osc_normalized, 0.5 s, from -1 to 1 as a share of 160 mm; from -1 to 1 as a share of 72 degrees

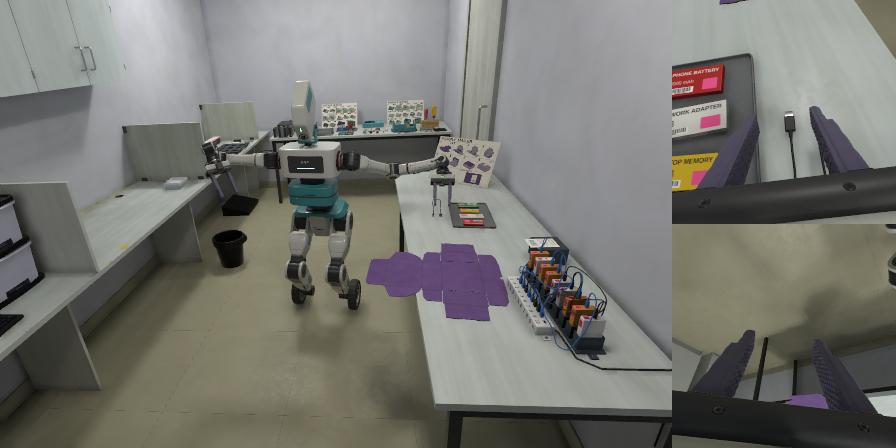R 427 -331 212, 33 47 -82, -82 57 0, 70. L 83 737 65, 71 2 -70, 4 -100 1, 62. Base. Camera 2152 695 860, -88 -24 -40, -24 97 -6

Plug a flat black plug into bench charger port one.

[0.000, 0.000, 0.000, 0.000, 0.000, 0.000, -0.09, 0.022, -0.008, -0.062, 0.001, 0.000, -0.008, 0.56, 0.000, 0.000, 0.000]
